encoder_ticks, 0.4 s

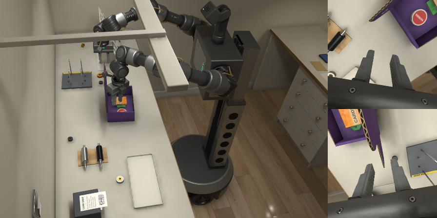R joints 119 -3 -139 53 -65 53 -126, 661 -138 245, 0 1 -100, 100 0 0, 31. L joints 122 18 -122 85 -69 28 -76, 600 195 230, 7 -1 -100, -78 -62 -5, 30. Torso joints 704. Base. Camera 611 1418 1341, -15 -71 -69, -99 14 7
3404,2014,461,2650,1304,2654,619,31,3434,2254,661,3020,1266,2367,1182,30,704,0,0,2048

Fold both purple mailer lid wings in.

3405,2014,459,2651,1304,2656,617,31,3417,2067,507,2723,1292,2590,690,30,704,0,0,2048
